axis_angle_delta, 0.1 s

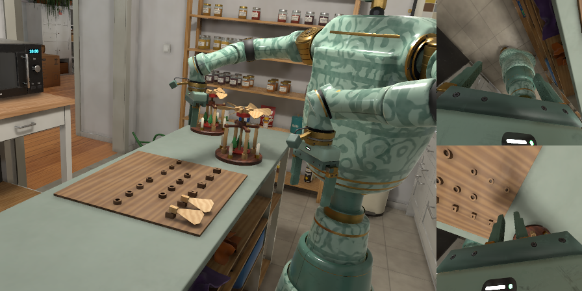R 388 -424 167, 5 -1 -100, -5 -100 1, 20. L 298 163 160, -1 0 -100, 0 -100 0, 110. Base. Camera 843 795 504, -40 -86 -30, -91 39 10

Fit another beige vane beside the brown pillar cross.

right position: 2.0 5.2 -1.2; rotation: -0.01 -0.07 -1.00 6.5
left position: 0.0 0.0 0.0
base: 0.0 0.0 0.0
